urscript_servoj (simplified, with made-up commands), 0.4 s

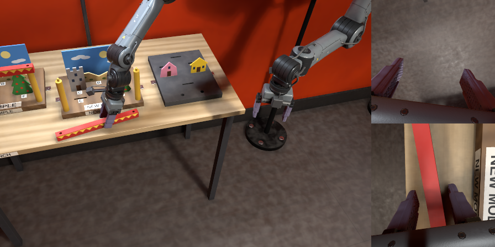R joints 21 47 -42 35 -30 -18 -76, 402 -663 847, 20 -28 -94, -82 -57 0, 50. L joints 9 -7 -40 85 1 -96 40, 389 -53 990, 0 0 -100, 0 100 0, 94. Torso joints 676. Base. Camera 1276 -285 1847, -67 -5 -74, -14 99 6
right: servoj([0.3702, 0.8258, -0.7340, 0.6129, -0.5300, -0.3091, -1.3211])
right: rq_move(119)
left: servoj([0.1508, -0.1264, -0.7051, 1.4762, 0.0195, -1.6726, 0.6950])
left: rq_move(0)
set_torso([0.676])
set_base([0.000, 0.000, 0.0000])

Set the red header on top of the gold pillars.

right: servoj([0.3690, 0.8274, -0.7336, 0.6148, -0.5306, -0.3082, -1.3203])
right: rq_move(254)
